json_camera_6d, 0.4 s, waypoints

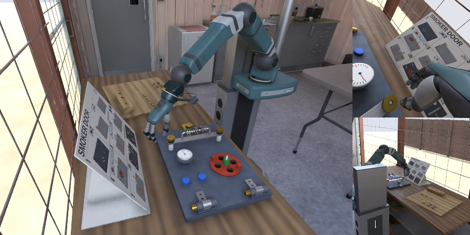R -64 68 801, -1 85 53, -77 33 -54, 32, tips 15 23 124, 24 71 125, 7 71 125. Base. Camera 581, 1 -85 -53
{"arm": {"position": [-0.064, 0.068, 0.801], "rotation": [0.634, 0.419, -0.650, -0.773, 0.331, -0.541], "gripper": 0.032, "thumb": [0.015, 0.023, 0.124], "index": [0.024, 0.071, 0.125], "middle": [0.007, 0.071, 0.125]}, "base": [0.000, 0.000, 0.000]}

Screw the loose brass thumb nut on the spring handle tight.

{"arm": {"position": [-0.021, 0.059, 0.801], "rotation": [0.661, 0.407, -0.630, -0.751, 0.346, -0.563], "gripper": 0.033, "thumb": [0.015, 0.023, 0.124], "index": [0.024, 0.071, 0.125], "middle": [0.006, 0.070, 0.125]}, "base": [0.000, 0.000, 0.001]}
